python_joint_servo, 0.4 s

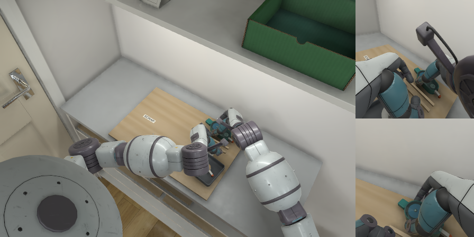R joints 70 53 -34 113 49 -64 66, 780 -231 35, 12 49 -86, 97 -24 0, 32, tips 23 22 153, 22 93 154, 9 56 78. L joints 92 6 -71 114 11 -110 125, 671 -226 81, 36 -48 -80, -79 -61 2, 23, tips 24 -28 133, 25 -88 136, 9 -55 93. Torso joints 317. Base. Camera 87 -212 1008, 58 13 -81, 22 -97 0
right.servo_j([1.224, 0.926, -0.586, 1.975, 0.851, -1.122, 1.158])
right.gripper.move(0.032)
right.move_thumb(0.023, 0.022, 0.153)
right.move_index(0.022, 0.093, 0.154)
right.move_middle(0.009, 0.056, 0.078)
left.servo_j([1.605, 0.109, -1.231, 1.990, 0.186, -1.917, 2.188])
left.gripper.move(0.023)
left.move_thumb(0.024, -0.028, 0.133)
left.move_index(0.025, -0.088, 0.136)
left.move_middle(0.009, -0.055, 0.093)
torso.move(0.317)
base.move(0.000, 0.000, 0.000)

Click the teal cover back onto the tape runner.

right.servo_j([1.209, 0.919, -0.592, 1.961, 0.841, -1.105, 1.152])
right.gripper.move(0.017)
right.move_thumb(0.024, 0.052, 0.146)
right.move_index(0.026, 0.062, 0.146)
left.servo_j([1.605, 0.109, -1.231, 1.985, 0.187, -1.914, 2.187])
left.move_middle(0.009, -0.054, 0.092)
